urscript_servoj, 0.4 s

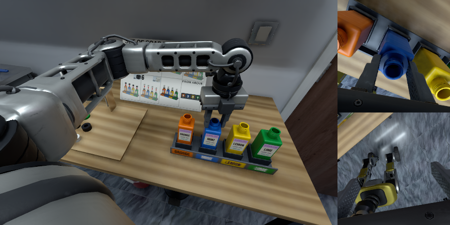R joints 149 47 -102 101 136 -113 59, 310 -211 444, 0 0 -100, 0 -100 0, 110. L joints 85 35 -83 100 -93 95 -78, 447 127 138, 0 0 -100, 62 -79 0, 40. Torso joints 479. Base. Head 37 42. Camera 107 50 469, 59 45 -67, 60 -80 0
servoj([2.5975, 0.8244, -1.7741, 1.7594, 2.3812, -1.9737, 1.0356]) # right
rq_move(0) # right
servoj([1.4801, 0.6116, -1.4432, 1.7380, -1.6275, 1.6587, -1.3554]) # left
rq_move(162) # left
set_torso([0.479])
set_base([0.000, 0.000, 0.0000])
set_head([0.6455, 0.7346])

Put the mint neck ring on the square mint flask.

servoj([1.4778, 0.6115, -1.4452, 1.7386, -1.6308, 1.6567, -1.3546]) # left
rq_move(127) # left
set_base([0.000, 0.000, -0.0001])
set_head([0.6430, 0.7327])
